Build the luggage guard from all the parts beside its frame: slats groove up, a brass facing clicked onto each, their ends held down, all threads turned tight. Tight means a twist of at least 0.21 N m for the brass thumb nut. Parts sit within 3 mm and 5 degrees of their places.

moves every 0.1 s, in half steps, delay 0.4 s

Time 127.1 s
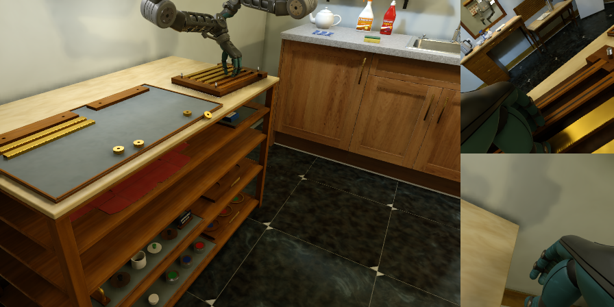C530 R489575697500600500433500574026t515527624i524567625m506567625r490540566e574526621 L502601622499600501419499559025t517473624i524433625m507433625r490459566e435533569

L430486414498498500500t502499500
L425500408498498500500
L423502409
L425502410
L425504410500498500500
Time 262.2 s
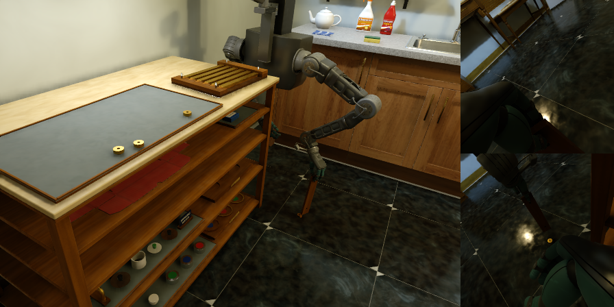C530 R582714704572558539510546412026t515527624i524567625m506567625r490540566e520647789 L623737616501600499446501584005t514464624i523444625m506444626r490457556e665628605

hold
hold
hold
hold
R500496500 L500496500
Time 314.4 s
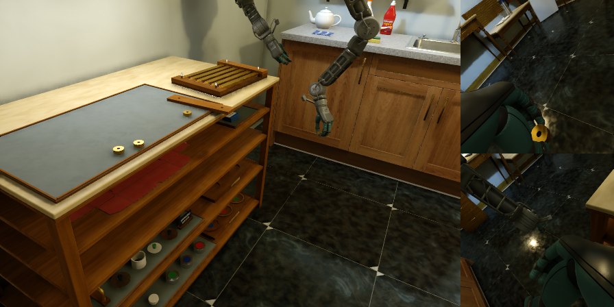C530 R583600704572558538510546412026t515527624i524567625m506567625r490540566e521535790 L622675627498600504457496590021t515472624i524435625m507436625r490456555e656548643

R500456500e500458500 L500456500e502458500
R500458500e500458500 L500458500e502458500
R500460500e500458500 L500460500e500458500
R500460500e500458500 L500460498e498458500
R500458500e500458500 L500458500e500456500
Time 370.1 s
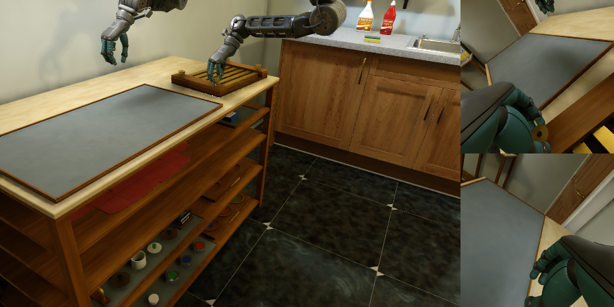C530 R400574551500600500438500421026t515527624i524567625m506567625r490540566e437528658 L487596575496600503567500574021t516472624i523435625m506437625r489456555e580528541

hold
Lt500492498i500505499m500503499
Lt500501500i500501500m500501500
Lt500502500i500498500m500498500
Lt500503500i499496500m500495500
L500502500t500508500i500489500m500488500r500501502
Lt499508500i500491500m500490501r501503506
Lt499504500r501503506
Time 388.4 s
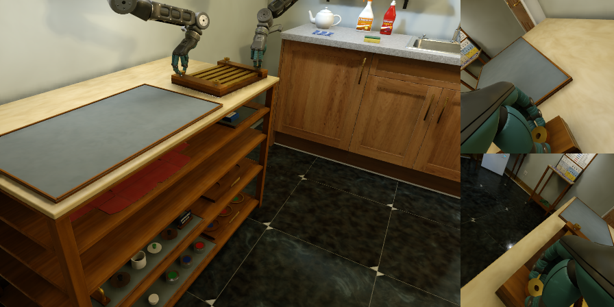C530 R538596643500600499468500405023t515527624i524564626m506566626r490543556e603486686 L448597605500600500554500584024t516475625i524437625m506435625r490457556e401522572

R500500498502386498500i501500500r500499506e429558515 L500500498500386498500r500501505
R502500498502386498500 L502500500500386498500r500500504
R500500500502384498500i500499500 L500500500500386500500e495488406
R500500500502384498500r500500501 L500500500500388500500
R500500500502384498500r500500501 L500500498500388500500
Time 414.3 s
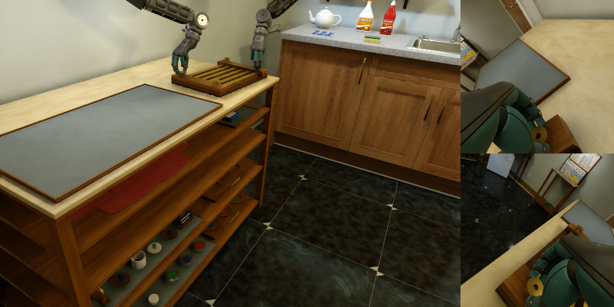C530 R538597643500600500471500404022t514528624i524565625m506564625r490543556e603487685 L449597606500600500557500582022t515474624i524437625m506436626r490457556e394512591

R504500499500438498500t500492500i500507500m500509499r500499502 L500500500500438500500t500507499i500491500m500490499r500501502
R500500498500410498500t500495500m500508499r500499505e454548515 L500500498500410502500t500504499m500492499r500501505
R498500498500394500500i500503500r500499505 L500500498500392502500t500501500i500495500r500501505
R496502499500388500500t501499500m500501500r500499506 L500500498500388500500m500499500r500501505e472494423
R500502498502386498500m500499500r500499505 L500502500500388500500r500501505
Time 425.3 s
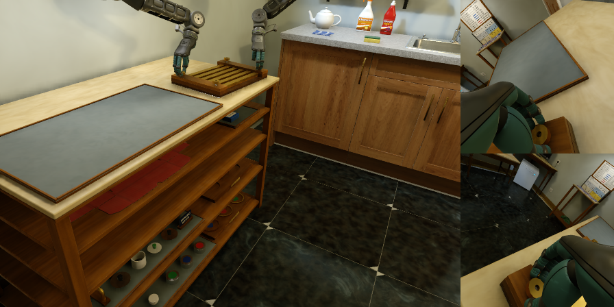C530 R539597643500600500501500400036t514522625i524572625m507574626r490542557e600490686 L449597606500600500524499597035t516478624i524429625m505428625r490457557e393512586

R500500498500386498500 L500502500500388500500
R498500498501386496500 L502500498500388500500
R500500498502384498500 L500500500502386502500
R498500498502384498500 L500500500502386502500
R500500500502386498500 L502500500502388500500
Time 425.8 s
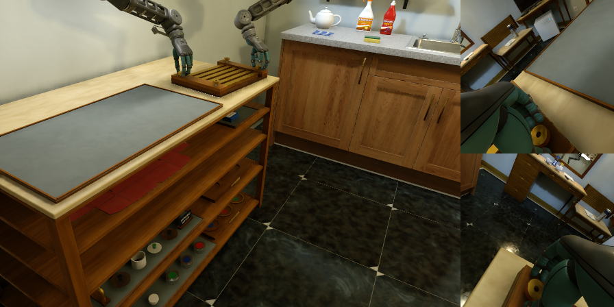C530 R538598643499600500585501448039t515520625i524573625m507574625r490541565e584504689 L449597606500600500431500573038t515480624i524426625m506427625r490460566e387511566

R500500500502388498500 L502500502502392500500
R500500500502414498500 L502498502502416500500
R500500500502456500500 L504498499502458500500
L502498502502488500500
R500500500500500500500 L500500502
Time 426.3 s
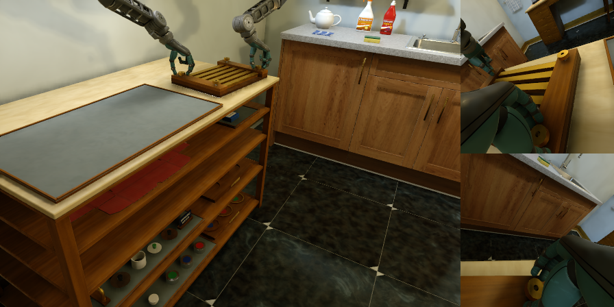C530 R538598643500600500589500545039t515520625i524573625m507574625r490540566e569512690 L448598606499600499402499481038t515480624i524426625m506427625r490460566e385504541

hold
Rt500505500i500495500m500495500 Lt500495500i500505500m500504500
hold
Rt500505500i500495500m500494500 Lt500495500i500505500m500504500
Rt500505500i500495500m500494500 Lt500496500i500505500m500504500
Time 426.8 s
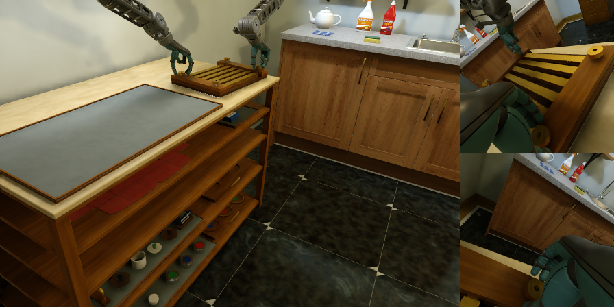C530 R538598643500600500572500569039t515520625i524573625m507574625r490540566e563513691 L449597606500600500411500454038t515480624i524426625m506427625r490460566e386501533

Rt500505500i500495500m500494500 Lt500496500i500505500m500504500
Rt499500500i500495500m500494500 Lt500501500i500505500m500504500
Rt500503499i499499499m500498499 Li500501500m500505500
Rt500509498i499497499m499497498r500500499 Lt500495499i499502499m500501500
Rt501516496i499495498m499495497r500500497 Lt501488498i499504499m500501499r500500498
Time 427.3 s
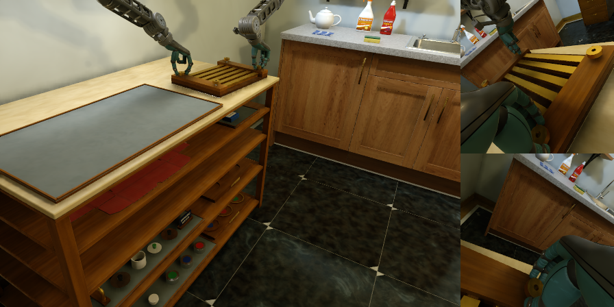C530 R538598643500600500572500569025t515526625i524566626m507566626r490540566e563513691 L449597606500600500411500454026t515474624i524434625m506433625r490460566e386501533

Rt501516495i499494498m500493497 Lt501487497m500502498r500500497
R502500500500522500500t502515496i499493498r500500497 L500500500500522500500i499505498m500504498r500500497
R502500500498562500500r500500497e513492504 L500500502502562500500i499506498m500505498r500500497
R502498502498594502500 L500500502502594500500i499507498r500500497
R502498500500606502500r500500497e539484504 L500500502500604498500r500500497
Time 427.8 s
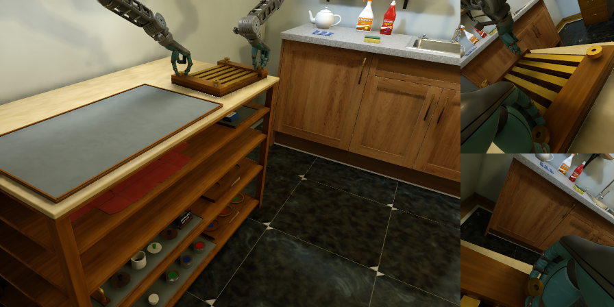C530 R538598643500600500572500569022t515528624i524565625m506564625r490541564e563513691 L449597606500600500411500454023t515473624i524435626m506434625r490460565e386501533

R502498500500606500500 L502500500498606498500t500488497i499508498m500505498r500500497
R502498500498606500500r500501497 L500498500500608500500t500486497i499508498m500506498r500499497
R502498500498606502500e569472489 L500498500500608500500i499509498
R502498500498606502500 L500500500498608500500r500499498e513520599
R502498500498604502500r500501499 L500500500498608500500t500486496r500499499
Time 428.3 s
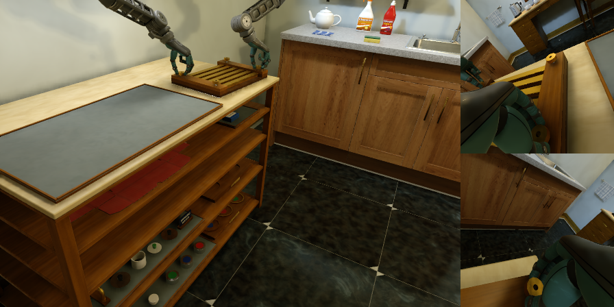C530 R538598643500600501600500510022t515528624i524565625m507564625r490541559e569511692 L449598606500600501401500517022t516472624i523435625m506435625r490460560e384505545

R502498500500604502500 L500498500500608502500m499506498r500499499
R504498499500604502500 L500498498500606502500
R502498502498606502500 L500500498500606500500t501488497i499507498m500505498r499499499
R502498502498606502500 L500498500500606500500t501490498m500504499
R502498502500606502500 L500498500500606500500i499506499m500503499
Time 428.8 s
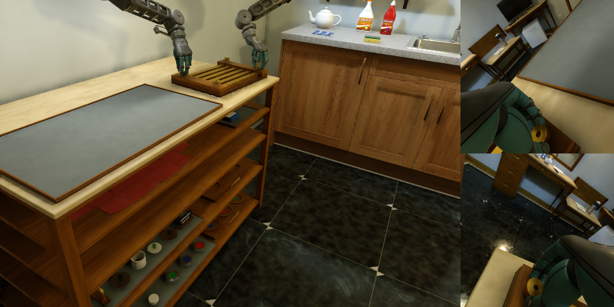C530 R538598643500600500567500425022t515527624i524564625m507564625r490542556e585503690 L449597606501600501458500591022t515472624i524435626m507435625r490458557e387511569

R504498501500582502500 L500498500500582502500
R502498502500542502500 L500498500498542502500t500487496i499506498m500504498
Rt505514496m499492497r499501499 Lt500489497m500503499
L498500500500500500500
hold
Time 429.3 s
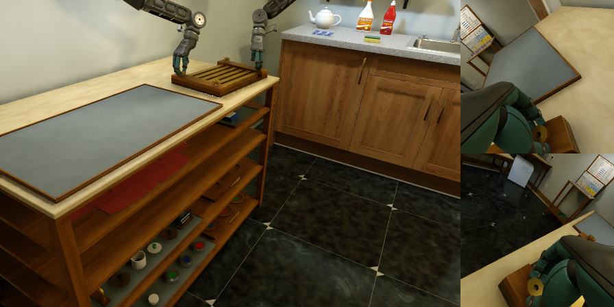C530 R538598643501600500479500402022t514528624i524564625m507565625r490542556e600490687 L449597606501600501549499587023t515473625i524436626m506435625r489457556e393512588

Lt500487497m500504499
Rt501507498i499496499m500496499 L500498500500498500500t500493498i500503499m500502499
R504498499500496500500t499500500i500499500m501500500 L500498500500496500500t501500500i500499500m500499500
R502498500500482500500t500498500i500502500m500502500 L500498500500484500500t500502500i500498500m500498500
R502500500502464500500t500496500i500504500m500504500 L500500500500464500500t500504500i500496500m500496500
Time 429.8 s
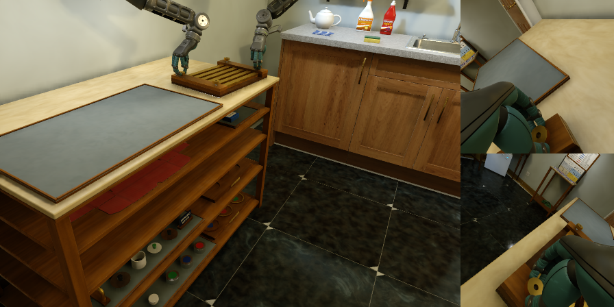C530 R538598643500600500469500405022t515528624i524565625m506565625r489543555e603487686 L449597606500600500558500582022t515473624i523436625m506436625r489457556e394512591

R502500500502438500500t501493500i500507500m500508500r500499503 L500500500500438500500t500507500i500492500m500492500r500501502
R500500498500412498500t500494500i500506500m500508499r501498506 L500500500500412500500t500505500r501502506
R498500498500396498500t500497500m500505499r501497506 L500500498500396500500t500502500m500496500r501503507
R496502499500390498500i500501500m500501500r500498506 L498502498500390500500r500501506e474494425
R500500498500388498500m500499500r500499505 L500502498500388500500r500500504
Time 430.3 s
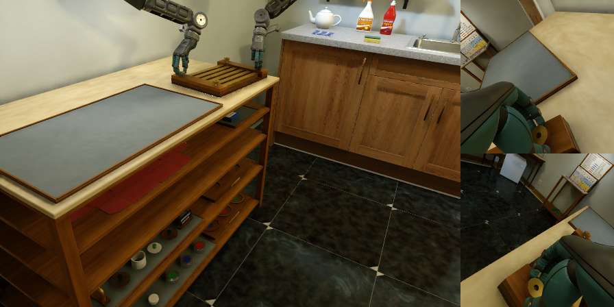C530 R538597643500600500486500401029t515525624i524569625m506569626r489543555e601489686 L449597606500600500542500591029t515477625i524433625m506432625r489457556e394512589

R500500498502388498500 L500500500500388500500t500499500r500500503
R500500498502388498500m500499500e429544509 L502500500500390498500
R498500498502388498500 L502500500502390498500
R498500500502388498500 L500500502502390500500
R500500498500388498500 L502500500500388500500
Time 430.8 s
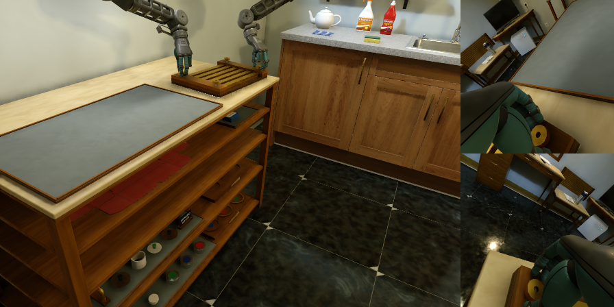C530 R538598643500600500571500429039t515520624i524573625m506574625r490540565e588502689 L449598606499600500451500587039t515480625i524427626m506427625r490460564e388512572

R500500498500390498500 L504500499500388500500
R498500500502390498500 L502500500502388500500
R498500500502414500500 L502500500504414499500
R500500500502456500500 L502498500504456499500
R502500502500488500500 L503498504502488500500
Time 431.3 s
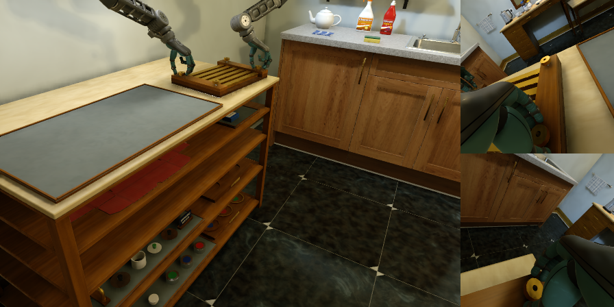C530 R538598643500600499598500521038t515520624i524573625m506573625r490540566e572511690 L449598606500600499400500507038t515480625i524427626m506427625r490460566e385506548

hold
R500500500500500500500 L502500500
Rt500505500i500495500m500495500 Lt500494500i500505500m500505500
hold
Ri500494500m500495500 Lt500495500i500505500m500505500
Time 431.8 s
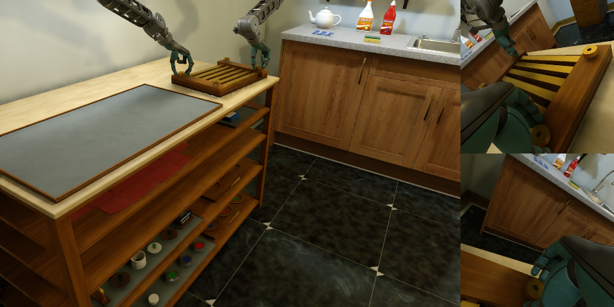C530 R538598643500600500576500564038t515520624i524573625m506573625r490540566e563512692 L448598606500600500409500458038t515480625i524427626m506427625r490460566e386501534

Rt500504500i500495500m500495500 Lt500495500i500506500m500505500
Rt500504500i500495500m500495500 Lt500500499i500505500m500505500
Rt500504500i500494500m500495500 Lt500501500i500506500m500505500
Rt500505499i499497499m500498499 Lt501493498i500503499m500502499
Rt501517495i498492497m500493497r500501498 Lt502480495i499507497m500506497r500500498
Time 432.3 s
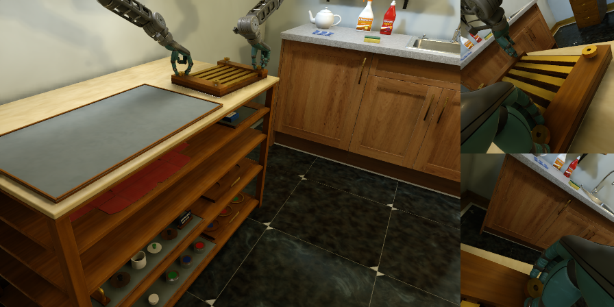C530 R538598643500600500576500565028t515525624i524567626m506568625r490540566e563512692 L449598606500600500409500459027t515475625i524432626m506432625r490460566e386502534

Rt503528490i498487495m499489495r500500497 Lt503469490i498512496m500510495r500500497
Rt503530488i498484494m499487494r500500497 Lt503468488i498515495m500513494r500500497
R500500500500524500500t503530489i498483495m499486494r500500497 L502500502500524500500m499514494r500500497
R502500500500564500500m500486494r500500497 L502500500500566500500r500500497
R502498500500596502500i497483494r500500497 L502500500500600500500r500500497
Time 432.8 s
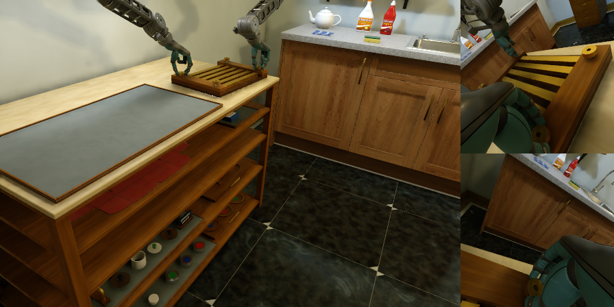C530 R538598643500600500576500564022t515528624i524565625m506564625r490541564e563512692 L449598606500600500409500459021t515472624i524436625m506436625r490460565e386502534

R502498500500608502500r500501497 L502500500500612498500r500499497
R502500500498608502500 L502500500500614498500e502530601
R502500500498608502500 L502500500500614500500
R502498500498608502500t505529488r500501498 L502500500500614500500r500499498
R502498500498608500500 L502498498498614500500
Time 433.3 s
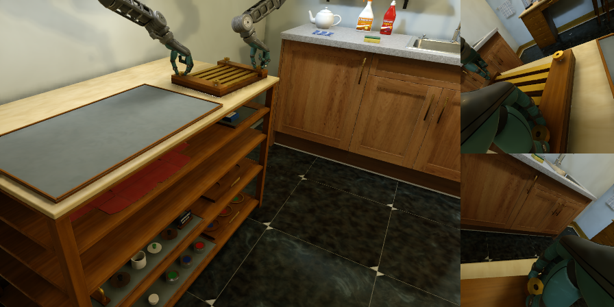C530 R538598643500600501598500521020t514529624i525564625m506564625r490540560e568512690 L449598606500600501400500507020t516471624i524437625m505436625r490460560e385504543

R502498500498608500500 L502498498498614500500
R502498500500608502500 L502498498498614500500t502470488r500499499
R502498500500602502500 L500498498500608500500
R504498499500590502500 L500498498500596502500
R502498502500582502500 L500498498500588502500
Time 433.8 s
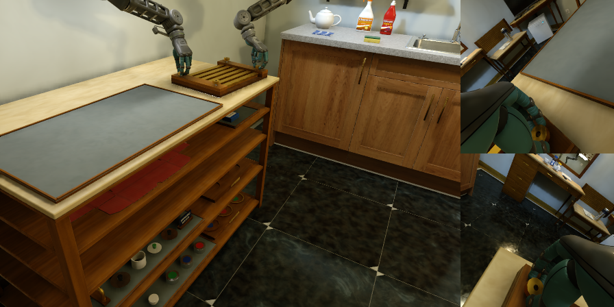C530 R538598643501600500572500431020t514529624i526563625m506563625r490542556e584505689 L449598606501600501452499588020t516471624i524437625m505436625r490458557e387511567

R502498502500580502500 L500498498498586502500
R502498502500564502500t508529488i496484494r500501499 L500498498498566500500
R502498502500532502500 L498498498500534500500
Lt498470488i497516495
hold
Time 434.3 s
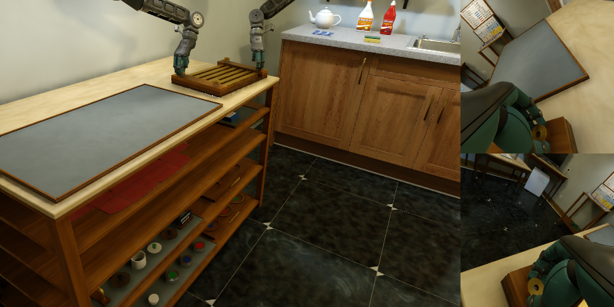C530 R538598643501600500496500400019t512529624i526563625m506564625r490542556e598493687 L449598606500600501537499593020t516471624i524437625m505436625r490457556e393512586

Rt511529489
Rt506515495i497492497m500492497 Lt498484495i499508497m501506497
R500498500502496502500t499500500i500499500m500499500 L498498500498498500500t501500500i501500500m500501500
R500498500502482502500t500498500i500502500m500502500 L498498500500484500500t500502500i500498500m500498500
R500500502502462500500t500496500i501504500m500504500 L498498500500464502500t500503500i500496500m499496500
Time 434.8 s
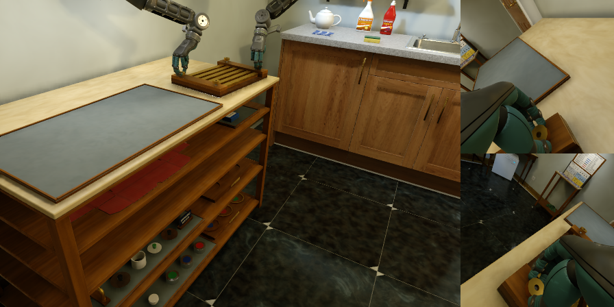C530 R538598643501600499475500403020t511530624i525563625m506565625r490543555e602488685 L449598606501600501557499582020t519472624i524437626m505437625r490457556e394512591

R500500500500434500500t502492500i500509500m500509500r500499503 L498500500500436502500t499507500i500491500m500491500r500501502
R502500498500406498500t502492500i499509499m500509499r500499505 L500502500500406500500t497506500i500492500m501491501r500501505e478502447
R499500496500386498500t503496501i498505500m500505500r500499505e434560516 L502502498500386500500t497504500m501495501r500501505
R496502499502378498500i499501500m500499500r500499506 L500500498500380500500t498500500m501498500r500501506
R498500500502402498500i499499500r500499505 L500500500500404500500r500501505
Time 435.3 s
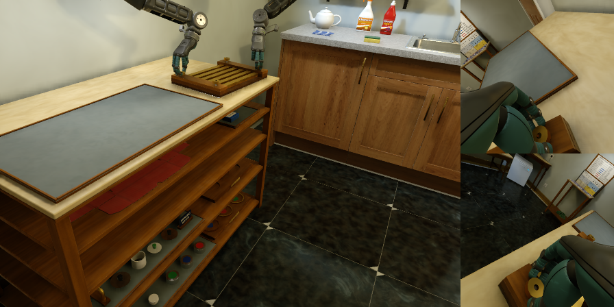C530 R538598643500600500492500400028t511526624i526568625m506569625r490543555e601490686 L449597606500600500542500591027t519476625i524433626m505434625r490457556e394512589

R500500498500448498500r500499504 L500500500500450498500t499499500r500501504
Rr500499502
hold
hold
Rt501507499i500496500m500495500 Lt500494500i500506500m500505500
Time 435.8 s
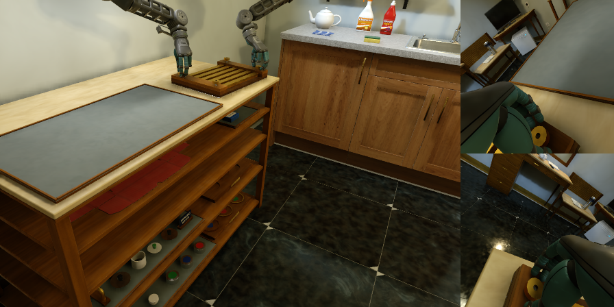C530 R538598643500600500573500431039t514520625i524574625m506573625r490541564e587503689 L449598605499600500456500590038t516480625i524427626m506427625r490459564e388512572

hold
Ri500496500m500495500 Lt500494500i499506500m500505500
Rt500503500i500496500m500495500 Lt500495500i499506500m500505500
R500500500t500498500i500496500m500495500 Lt500500499i500506500m500505500
Ri500496500m500495500 Li500506500m500505500
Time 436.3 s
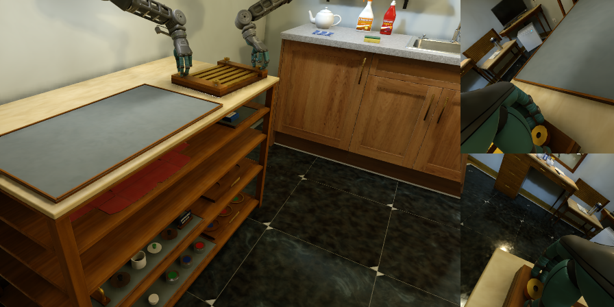C530 R538598643500600500574500433032t515524624i524572625m506570625r490540566e585504689 L449598606500600500454500589032t515477625i524430626m506429625r490460566e388512570

Ri500496500m500501500 Lt500493498i500504499m500502499
Ri500496500 Lt501479495i499507497m500506497r500500498
Ri500496500 Lt503469490i498512495m500510495r500500497
Rt501511498i499496499m500493498r500500499 Lt503467487i497515494m500513494r500500497
Rt502522494i498491496m500487495r500500497 Lt503469488m499514494r500500497
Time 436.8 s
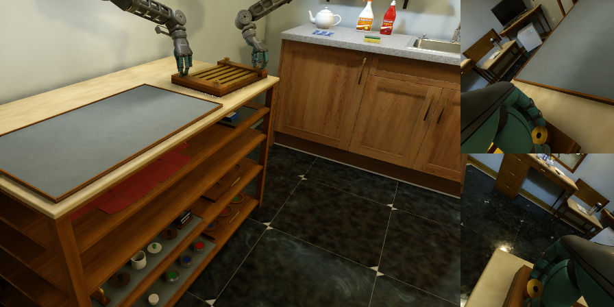C530 R538598643500600500574500433026t515524624i524565625m506564626r490540566e585504689 L449598605501600500454500589024t515475624i524437626m506436626r490460566e388511570

Rt502525492i498488495m500486494 Lr500500497
R500498500500516500500t501519495i499491497m499489496r500500497 L502498500500516500500r500500497
R498498500500544500500m499489496r500500497 L502500500500544500500r500499497
R498498502500566500500t502520494i498491497m499488495 L502500500500566500500
R500498500500576502500t504522492i498489496m500487494r500500497 L500498500500576500500
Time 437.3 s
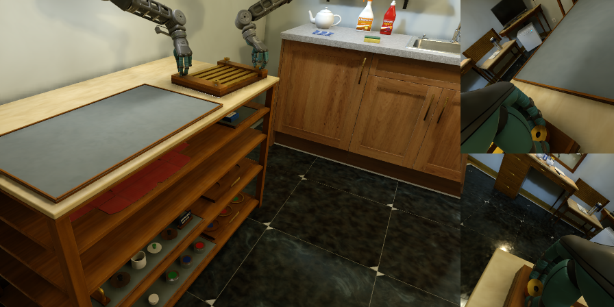C530 R538598643500600500574500433022t515527624i523563625m506564625r490540564e585504689 L449598606500600500454500589020t515471624i523437625m506435625r490460561e388511570

R500498500500578502500t507525491i497487496m500485494 L498498500500578500500t497469488i498517494m500511495r500499498
R498498500500578502500t509526490i497486495m500484493r500501497 L498498500500578502500
R500498502500576502500 L496498499500576502500t493470488m501510495
R500500502500576502500t512526490 L498498500500576500500
R501500504500560502500t514526490m498484493r500501499 L496498501500562500500t489470488r500499499
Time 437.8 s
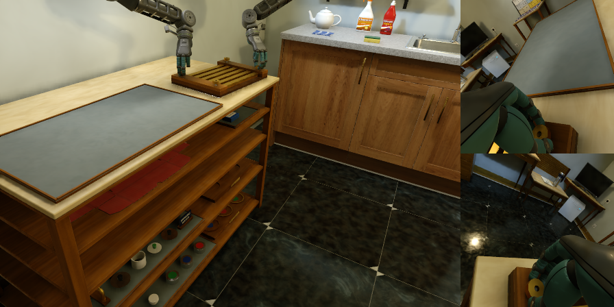C530 R538598643500600500536500407020t510528623i524563625m506564625r490540559e592499688 L449598606501600501499500600019t522471624i523436625m505438624r490459558e390512579

R501498504500532502500t517526491
L496498503500510500500t485471488m501509496
Rt519526490r500501499
Lt484471487i498516494
Rt511514497i498494498m499491497 Lt492485496i499508498m501505498
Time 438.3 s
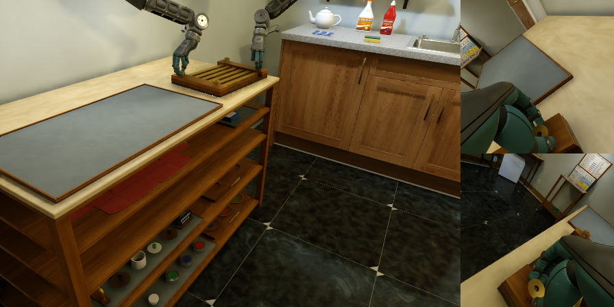C530 R538598643501600500477500403019t506529622i524562624m508564625r490542557e602489686 L449598605500600501556499583017t525470624i523436625m505438624r490457556e394512590

R501500504502498500500t499500500i500499500m500499500r500499501 L500498500t501500500i500499500m500501500
R501500504502486500500t499498500i500502500m500502500 Lt500502500i500497500m500499500
R501500504502466500500t500496500i500504500m500504500 Lt500504500i500495500m500497500
R500500502500436500500t503491500i500509500m500508499r500499502 Lt496509500i500490500m500491500r500501503
R500500500500404498500t506493501i499510500m499508499r500499505 Lt492509500i500492500m501490500r500502506
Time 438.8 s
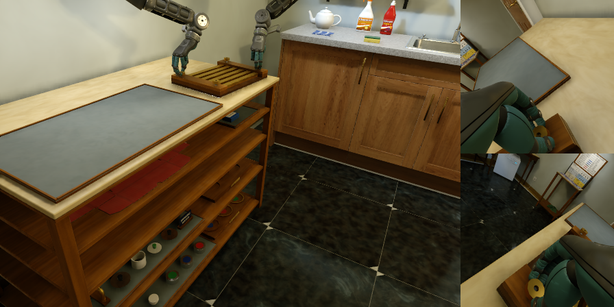C530 R538598643500600500476500403020t506529623i524562625m507565625r490543556e602488685 L449598605501600500557499582018t525470624i524437625m505436625r490457555e394512591

R498498498500384498500t507496501i499507500m499505500r500499505 Lt492505500m501494500r500503507
R498498498502378498500i500502500m499501500r500499506e426562516 Lt494501500i500499500m501499500r500501506
R498498500502402498500t503500501r500500505 Lr500500504
R498498502502448498500m500499500r500500503 Lt498499500r500500503
Rt502500500
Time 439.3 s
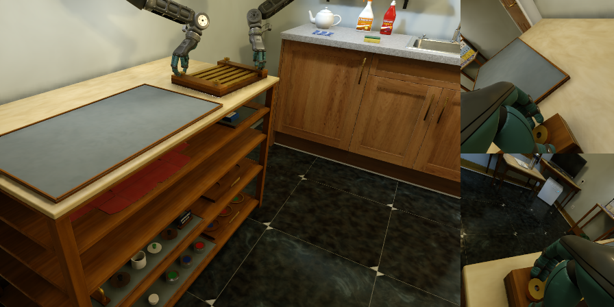C530 R538598643500600500529500404038t510520623i524573625m507574625r490541560e597495687 L449597606501600500557499582038t520480624i524427625m506427625r490459560e394512591

Rr500500501
Rt501500500
Rt500504500i500496500m500495500
hold
Rt500504500m500495500
